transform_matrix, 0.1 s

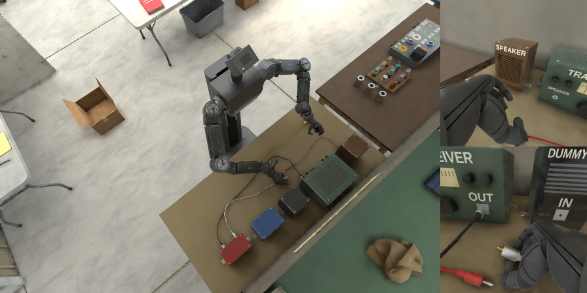R 568 -56 3, 15 59 -79, 97 -24 0, 14, tips 14 21 91, 14 58 92, 5 37 62, -8 34 55, -18 33 50. L 503 251 112, 50 -50 -71, -71 -71 0, 19, tips 13 -17 90, 14 -61 92, 6 -36 62, -8 -33 55, -18 -32 49. Base. Camera 808 -574 1674, -38 19 -91, 63 77 -10
right matrix: 0.190 0.970 0.148 0.568 0.767 -0.241 0.595 -0.056 0.613 0.000 -0.790 0.003; gripper: 0.014; thumb: 0.014 0.021 0.091; index: 0.014 0.058 0.092; middle: 0.005 0.037 0.062; ring: -0.008 0.034 0.055; little: -0.018 0.033 0.050
left matrix: 0.502 -0.705 0.501 0.503 -0.497 -0.709 -0.500 0.251 0.708 0.002 -0.707 0.112; gripper: 0.019; thumb: 0.013 -0.017 0.090; index: 0.014 -0.061 0.092; middle: 0.006 -0.036 0.062; ring: -0.008 -0.033 0.055; little: -0.018 -0.032 0.049
base: 0.000 0.000 0.000

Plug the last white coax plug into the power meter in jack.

right matrix: 0.192 0.970 0.149 0.567 0.767 -0.243 0.594 -0.056 0.613 0.000 -0.790 0.003; thumb: 0.014 0.020 0.090; middle: 0.005 0.036 0.062; little: -0.017 0.033 0.049
left matrix: 0.502 -0.705 0.500 0.503 -0.498 -0.709 -0.500 0.251 0.707 0.002 -0.707 0.112; index: 0.014 -0.062 0.092
